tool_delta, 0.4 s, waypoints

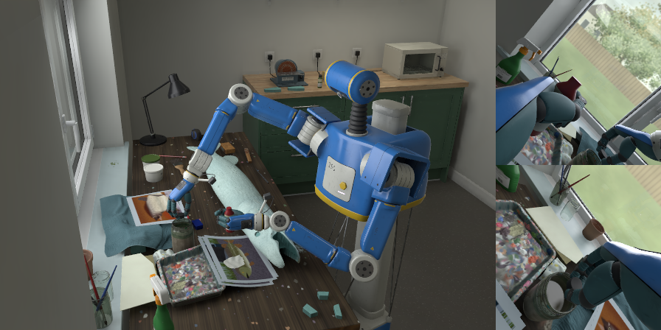R -255 907 1532, 1 100 0, -83 0 -56, 17, tips 15 29 124, 21 61 125, 4 61 125. L -110 836 1420, -82 2 58, 58 3 81, 0, tips 35 -76 95, 20 -37 77, 5 -34 71. Base. Camera 1072, 0 41 91, 100 0 0

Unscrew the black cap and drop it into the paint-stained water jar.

R499501513499500506485t500516495i499489497m500494498 L499497502501500500500t495486483i500502493m500498497 B500500500
